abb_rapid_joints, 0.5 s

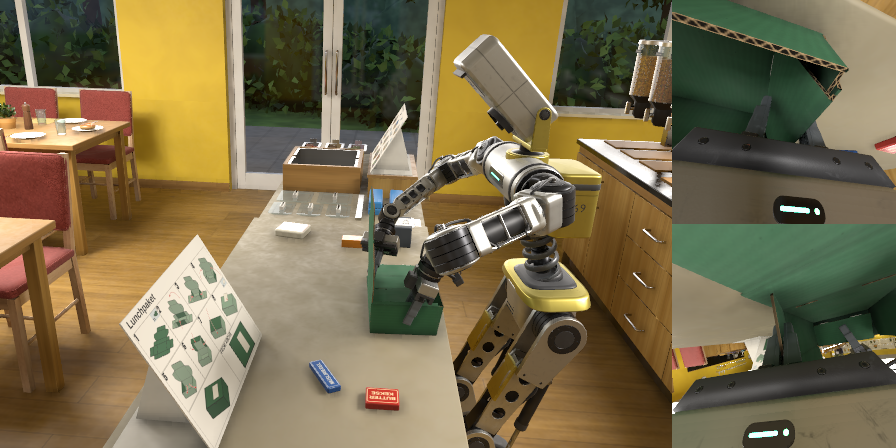R joints 30 67 -63 107 114 -29 -68, 396 -169 44, 29 77 -58, -94 35 0, 2. L joints 81 36 -118 133 40 -76 109, 327 110 47, 36 -3 -93, 1 100 -3, 35. Torso joints 415. Base. Camera 541 1403 762, -2 -94 -34, -100 1 3
T_ROB_R: MoveAbsJ [29.5,66.6,-62.5,107.3,114.1,-29.0,-68.2], vmax, fine, tool0;
T_ROB_R: g_MoveTo 2.2;
T_ROB_L: MoveAbsJ [81.5,35.8,-117.9,132.5,40.1,-76.0,109.0], vmax, fine, tool0;
T_ROB_L: g_MoveTo 35.3;
Set_torso [415.0];
Set_base [0.0,0.0,0.0];

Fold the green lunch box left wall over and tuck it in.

T_ROB_R: MoveAbsJ [28.9,66.8,-62.2,106.6,114.7,-28.2,-68.9], vmax, fine, tool0;
T_ROB_R: g_MoveTo 0.0;
T_ROB_L: MoveAbsJ [81.6,35.6,-118.0,132.0,41.6,-76.4,108.4], vmax, fine, tool0;
T_ROB_L: g_MoveTo 8.0;
Set_base [0.0,-0.1,0.0];
